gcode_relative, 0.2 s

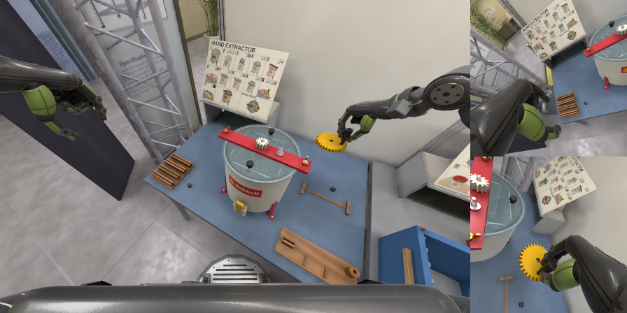R 464 -352 1062, 0 -2 -100, 91 41 -1, 10, tips 16 32 125, 24 56 125, 7 58 125, -10 43 56, -22 42 51. L 357 300 1193, -1 0 -100, -96 27 1, 33, tips 15 -14 124, 15 -80 125, 6 -44 74, -10 -40 66, -21 -39 59. Base. Camera 98 -1 1398, 64 0 -77, 0 -100 0

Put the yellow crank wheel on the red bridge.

T1 G91 G1 X-12.3 Y42.1 Z17.6 A0.2 B-0.1 C2.6 S0.0
T2 G91 G1 X0.0 Y0.0 Z0.0 A0.0 B0.0 C0.0 S32.4
